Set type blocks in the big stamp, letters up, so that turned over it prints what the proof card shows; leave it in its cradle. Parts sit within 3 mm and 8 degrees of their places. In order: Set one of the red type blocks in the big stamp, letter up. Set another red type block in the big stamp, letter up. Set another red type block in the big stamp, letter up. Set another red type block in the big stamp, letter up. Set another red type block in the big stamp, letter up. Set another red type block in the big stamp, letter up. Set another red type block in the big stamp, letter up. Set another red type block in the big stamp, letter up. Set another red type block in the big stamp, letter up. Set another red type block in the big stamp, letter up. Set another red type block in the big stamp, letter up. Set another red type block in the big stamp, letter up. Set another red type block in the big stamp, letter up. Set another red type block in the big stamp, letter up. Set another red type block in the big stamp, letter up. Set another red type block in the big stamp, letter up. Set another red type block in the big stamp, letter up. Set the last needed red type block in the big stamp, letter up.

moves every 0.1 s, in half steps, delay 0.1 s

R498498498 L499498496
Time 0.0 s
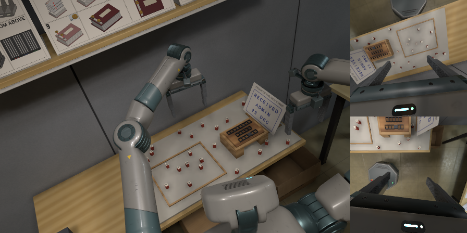C543 R584712441500600500594500534128e646639382 L478701472500600500406500466128e434662404

B501497501
B503489503
R500498498 B507478507
B510467511
B513458513
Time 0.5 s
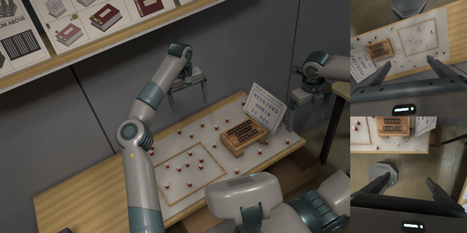C543 R587711445500600500593500536128e649639386 L480701474500600500406500465128e438662406

B516451515
B518446517
B518443518
B518442518
B518443518
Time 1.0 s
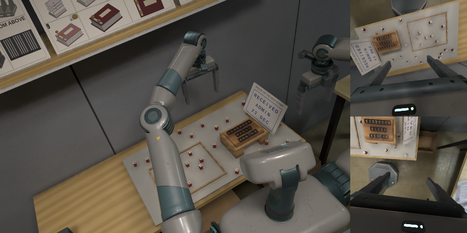C543 R602712469500600500591500541128e666639411 L494701491500600500409500459128e454662419

B518447517
B516452515
B513460513
B509469510
B506480506
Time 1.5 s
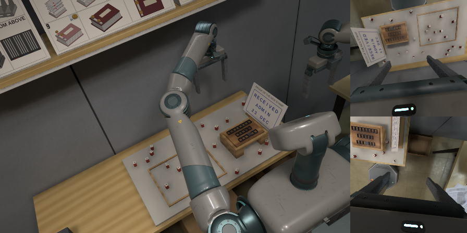C543 R615712492500600499588500547128e683639441 L505701508500600499411499454128e471662434

B503491503
hold
hold
hold
hold
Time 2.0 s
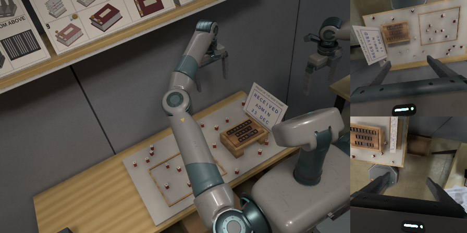C543 R615711493500600500588500547128e684639443 L505701508500600500412500453128e472662435

hold
hold
hold
hold
hold
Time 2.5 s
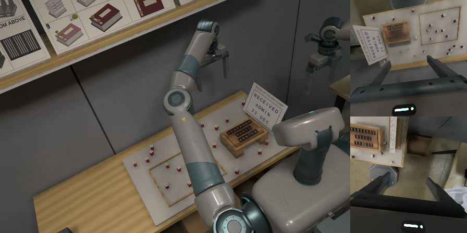C543 R615711493500600500588500547128e684639443 L506701509500600500412500453128e472662436

hold
hold
hold
R499498496
R504500495499502502500
R508502494499504502500
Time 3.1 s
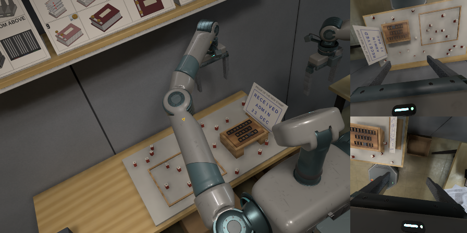C543 R615712493500600500588500547128e684639443 L506701509500600500412500453128e472662436

R513504493499508504500
R515508492498510506500
R518512489498512506500
R521516488496512507500e533546496
R523520486495514509500e537556497
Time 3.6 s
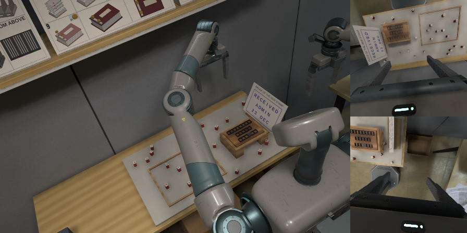C543 R618713492497600499591504542128e689645442 L506701509500600500412500453128e472662435

R521524486495516511500e540566498
R520528483493516510500e540570498
R516534482492518512500e537578501
R508538480490516512500e536584505
R502542480489516513500e532594510
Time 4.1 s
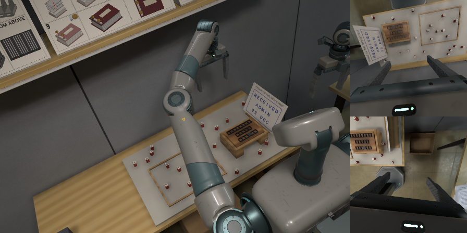C543 R622719490488599495594513531128e698659441 L506701509500600500412500453128e472662435

R496544480488514513500e528602517
R485548481487514515500e520606523
R475548480488510513500e511606531
R465548479488508513500e503612539
R454546479486506512500e493614548
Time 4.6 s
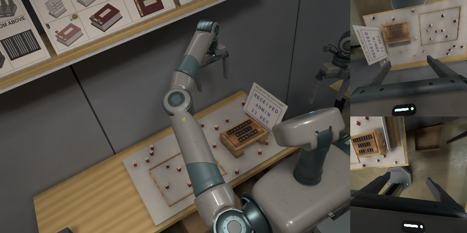C543 R620728487478597489595524521128e702679444 L506701509500600500412500453128e472662435

R445544481486502510500e482616557
R435540480487500508500e470616564
R426536481489496507500e458608573 Le506500502
R420530481490494505500e446600579
R414524481492490504500e434586584
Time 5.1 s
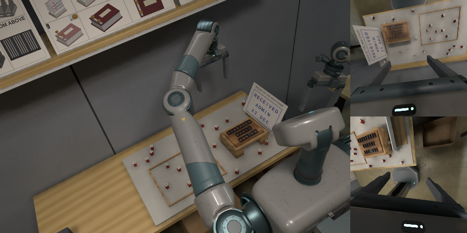C543 R609737483471594480593532517128e697700456 L506701509500600500412500453128e472662435

R408516480494488500500e426574588
R406510479496488499500e416558589
R406502479499486496500e411544590
R408498478502486494500e404530587
R412492479507484492500e395518587
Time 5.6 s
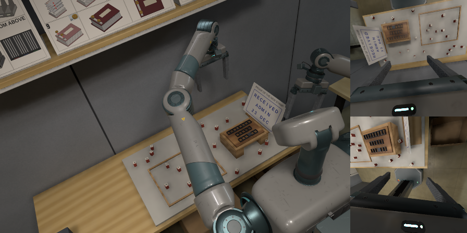C543 R591740480474593475592532523128e681712474 L506701509500600500412500453128e472662435

R414488479509484490500e397504581
R419484479510484488500e396490577
R424480481512486489500e399480569
R431478480514486488500e403472562
R439478481516488488500e404468554
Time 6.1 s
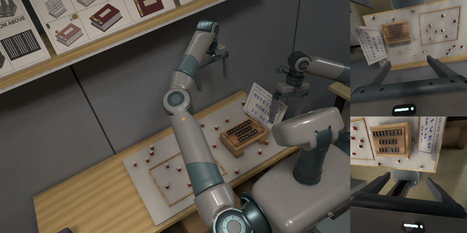C543 R575738477483596478591524535128e660710489 L506701509500600500412500453128e472662435

R445476483516488488500e408462547
R450476484516490488500e414460540
R454476486518490489500e418458535
R460478487518492489500e426458529
R466480489516492490500e432462523
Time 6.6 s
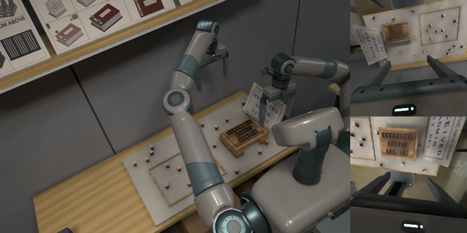C543 R565734474493599488589512544128e643702497 L506701509500600500412500453128e473662435

R472480489516494490500e444462518
R478484491513496492500e452468514 Le504500501
R482486492513496493500e461474511
R485488493e473480506
R489490495507498498500
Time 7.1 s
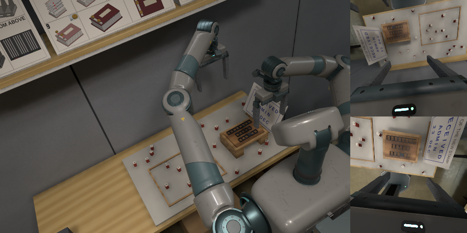C543 R560731473499600498588502548128e634695500 L506701509500600500412500453128e472661435

hold
hold
hold
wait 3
R497496495
hold
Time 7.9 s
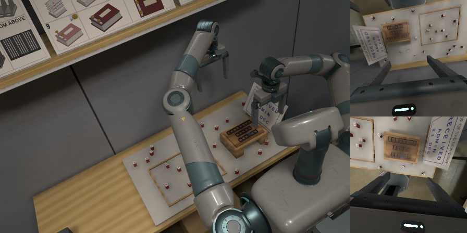C543 R559730472500600500588500548128e632693500 L506701509500600500412500453128e472661435

R497496495
hold
hold
R489500509e498492499 L487504481
R476502524501500498500e494478500 L472514462e444498478
R453506550e487458500 L448528431e397482449
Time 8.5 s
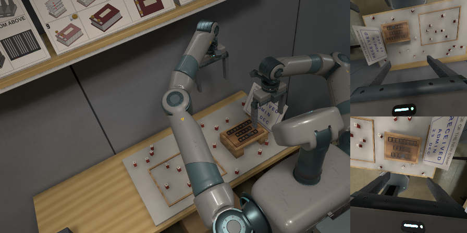C543 R558730474500600500588500548128e632692500 L505702507500600500412500453128e469661434

R431506573e477444499 L425542403e366472425
R423508585e471438499 L409552382e348486410
R428508584e464452501 L401560368e344508403
R446506565e466474502 L400562364499498497500
R465504544e474490502 L399562361
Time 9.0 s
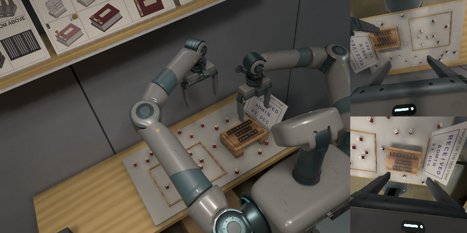C543 R545732488501600499588499548128e626682500 L488712487499600501412500453128e440659417

R483500522 L399562361
L399560361
L398562363
R498498499 L400562364e399548374
L402558371e412546374
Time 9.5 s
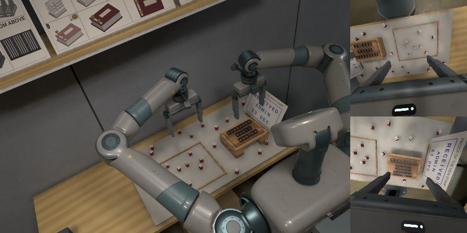C543 R542732491500600500588500548128e625682500 L468724461500600501412501452128e415667393

L411552382e426542381
L432540410
L456528438
L477514466
hold
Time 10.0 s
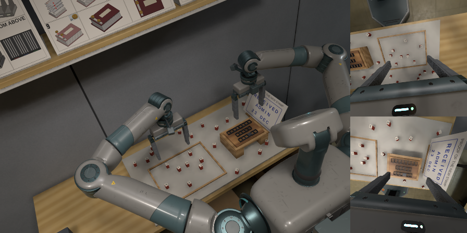C543 R542732491500600500588500548128e625682500 L455732444500600501412501452128e405673377

hold
hold
L501498496500498500500
hold
hold
hold
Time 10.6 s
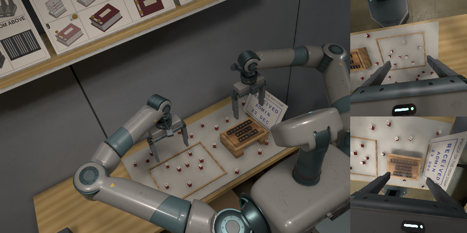C543 R542732491500600500588500548128e625682500 L454732443500600500412500452128e404674374

hold
hold
R503498499
R504498499 L503496499
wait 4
R511508504500484500460
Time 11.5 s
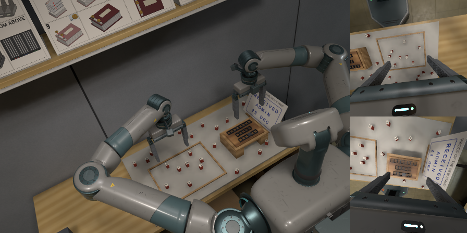C543 R543732492500600500588500548128e625682500 L455732443500600500413500452128e404673375

R522520509500466500460
R544538520500434500460
R561554527500408500460
R571566535500388500460
R573576535500378500477e574558485
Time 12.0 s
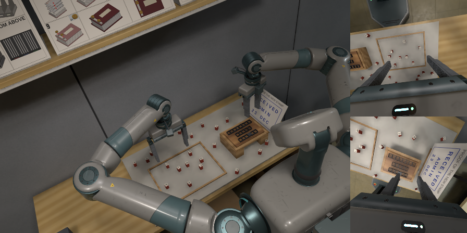C543 R549739495500600500565500576036e634689499 L455732443500600500413501452128e404673375

R564588530500372500500e564554484
R554598523502370501500
R541604517502374501500
R532606512502384501500
R522596509501410498500
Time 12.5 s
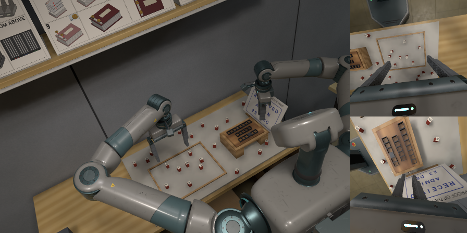C543 R559755500500600500493500600025e644698497 L455732443500600500413500452128e404674375

R515580505500438500500
R508552502502466501500
R504530499502484501500
hold
hold
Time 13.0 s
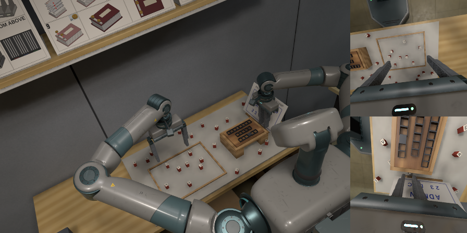C543 R563770502500600501452499588025e647705495 L455732443500600500413500452128e404674375

hold
hold
R501500498
R499504497500496500500
R497508497500492500500
R497510497500488500500
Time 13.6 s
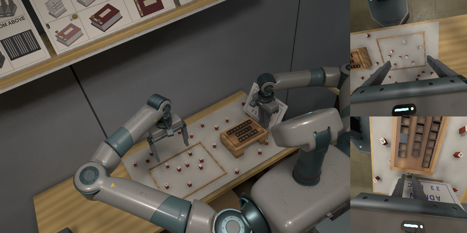C543 R563771502500600501451499587025e647706495 L455732443500600500413500452128e404674375

R496512499500486500500
R496512499500486500500
R496514499500488500500
R497514497500490500500
R497514497500492500500
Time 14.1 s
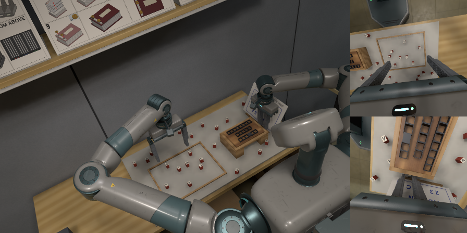C543 R562774502500600500443500583025e646707495 L455732443500600500413500452128e404674375

R499512497500494500500
R499514497500494500500
R499514497
R499514497
R501514498
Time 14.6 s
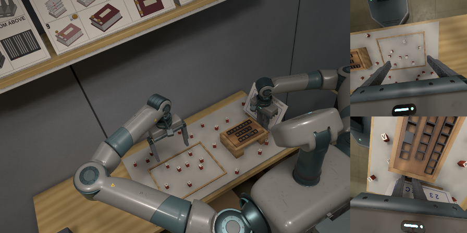C543 R561777501500600500440500580025e646709495 L455732443500600500412500452128e404674375

Re496502501
hold
hold
hold
hold
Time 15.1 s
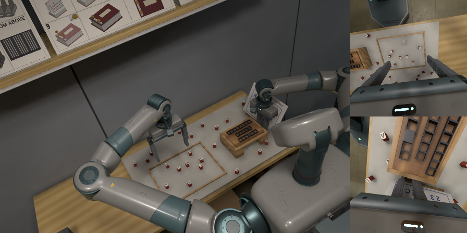C543 R561778501500600500440500580025e646709495 L455732443500600500413500452128e404673375

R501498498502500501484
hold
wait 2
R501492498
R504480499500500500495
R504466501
